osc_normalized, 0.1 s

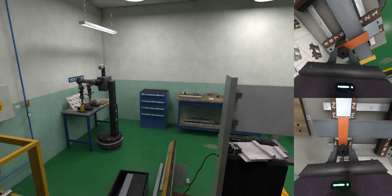R 464 -106 178, 0 0 -100, -10 100 0, 34. L 467 155 178, 0 0 -100, -80 60 0, 34. Base. Camera -1499 2828 1052, 23 -94 -25, -97 -24 0

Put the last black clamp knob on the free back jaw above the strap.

[0.000, 0.000, 0.000, 0.000, 0.000, 0.000, 0.11, 0.000, 0.000, 0.003, -0.001, 0.004, -0.001, 0.11, 0.000, 0.000, 0.000]
